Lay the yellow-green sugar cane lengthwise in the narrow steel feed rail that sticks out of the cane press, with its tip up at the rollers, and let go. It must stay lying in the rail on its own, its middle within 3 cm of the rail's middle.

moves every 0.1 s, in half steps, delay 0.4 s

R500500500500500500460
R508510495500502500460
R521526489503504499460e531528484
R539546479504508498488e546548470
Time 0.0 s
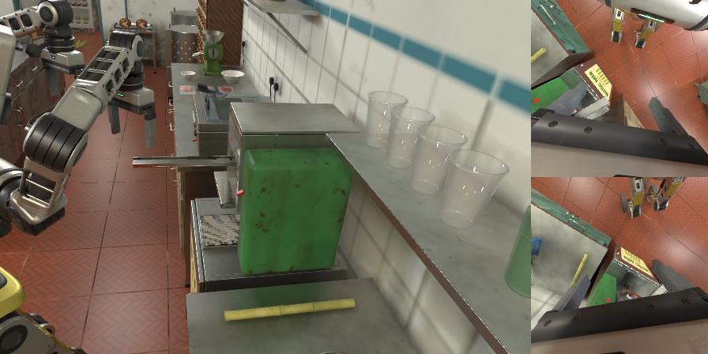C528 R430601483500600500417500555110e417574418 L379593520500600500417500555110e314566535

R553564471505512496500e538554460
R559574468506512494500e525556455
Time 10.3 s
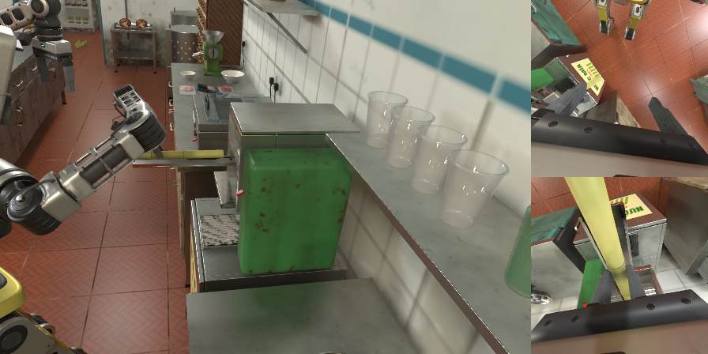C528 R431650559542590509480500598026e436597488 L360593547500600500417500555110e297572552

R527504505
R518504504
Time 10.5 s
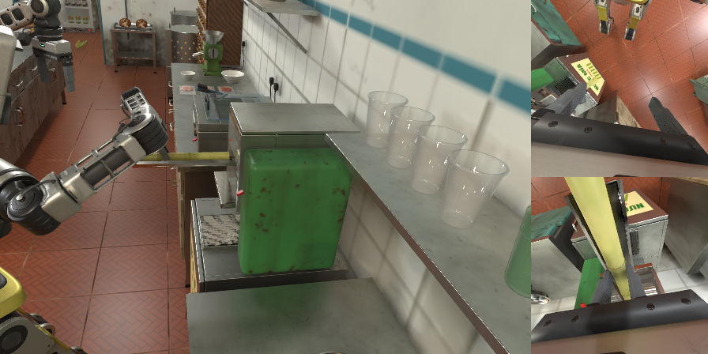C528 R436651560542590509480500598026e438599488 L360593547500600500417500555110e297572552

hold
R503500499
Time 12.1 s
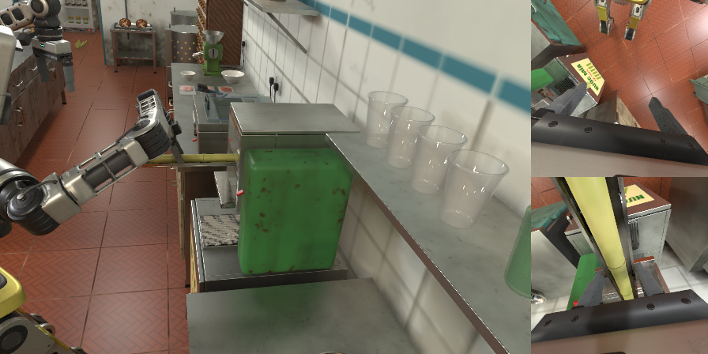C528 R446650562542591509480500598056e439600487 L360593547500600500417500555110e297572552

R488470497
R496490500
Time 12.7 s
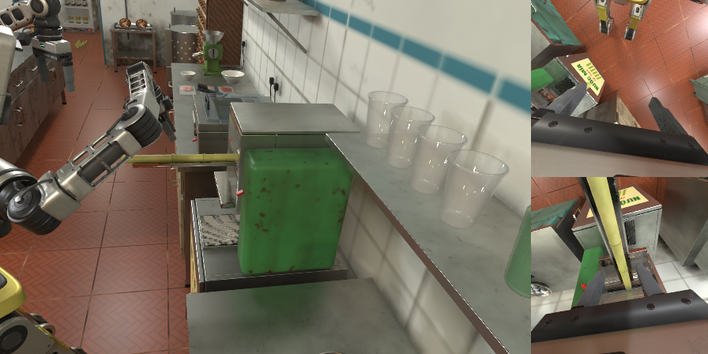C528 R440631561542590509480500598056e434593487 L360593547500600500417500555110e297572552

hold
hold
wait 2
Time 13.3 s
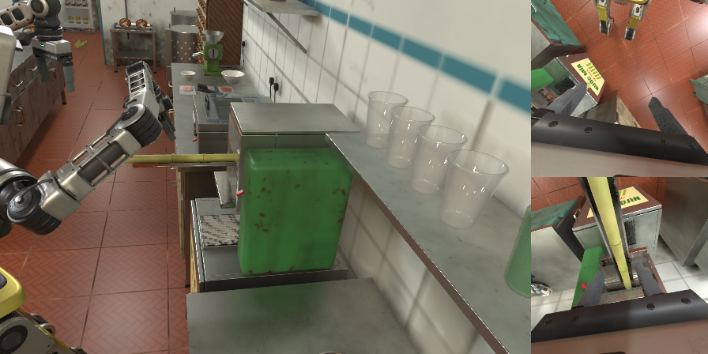C528 R439631561542590509480500598056e434593487 L360593547500600500417500555110e297572552

hold
hold
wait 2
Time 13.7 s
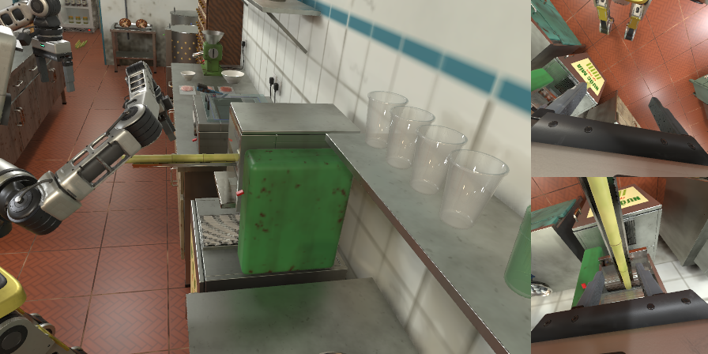C528 R439631561542590509480500598056e434593487 L360593547500600500417500555110e297572552

hold
hold
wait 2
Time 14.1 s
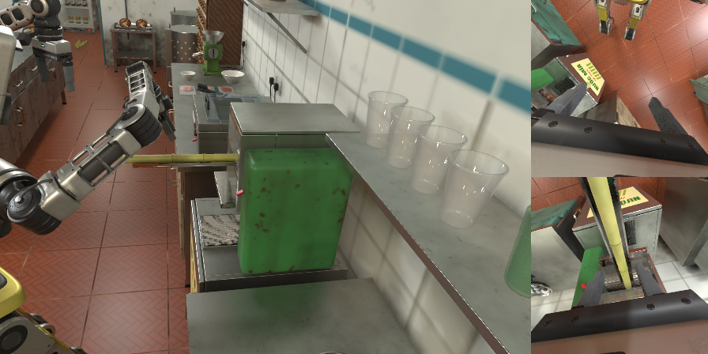C528 R440631561542590509480500598056e434593487 L360593547500600500417500555110e297572552

done
